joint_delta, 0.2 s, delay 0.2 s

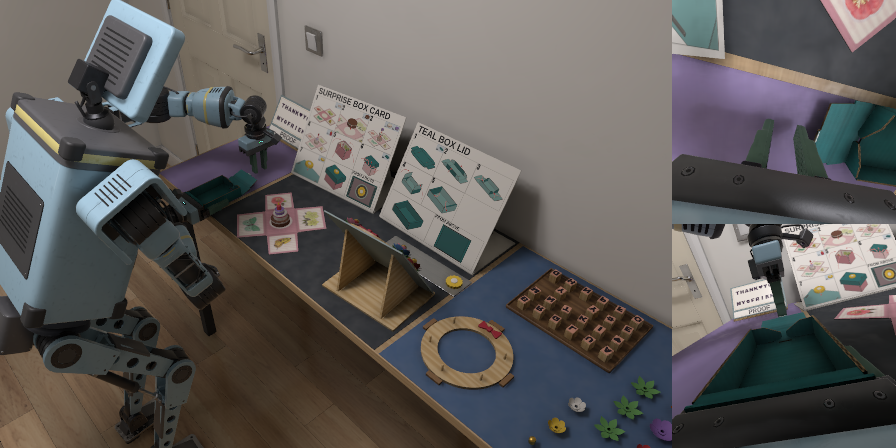R joints 50 1 -83 98 -68 -85 -99, 431 84 813, 100 2 -1, 2 -100 0, 101. L joints 112 14 -88 65 -96 88 -38, 611 87 837, -2 1 -100, -100 -2 2, 27. Torso joints 374. Base. Camera -290 -1365 1917, 51 60 -62, 75 -66 -3

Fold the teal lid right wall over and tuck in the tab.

R499500499499500501507495 L489485506466542542481500 B500500500
